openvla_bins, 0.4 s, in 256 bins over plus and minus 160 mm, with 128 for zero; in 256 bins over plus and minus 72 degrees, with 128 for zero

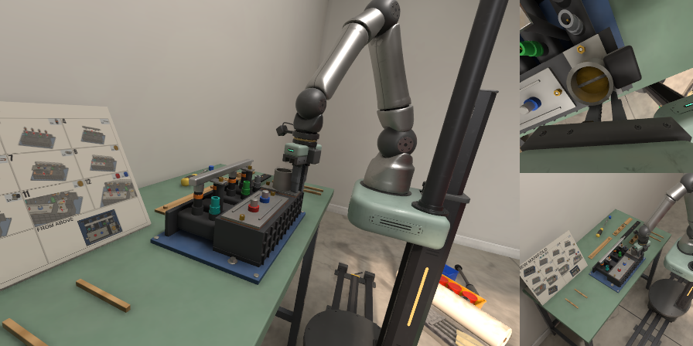R 103 39 702, -11 96 26, 68 -11 73, 15. Base. Camera 311, 12 -96 -26

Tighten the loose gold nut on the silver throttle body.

129 128 130 137 55 109 35 128 128 128
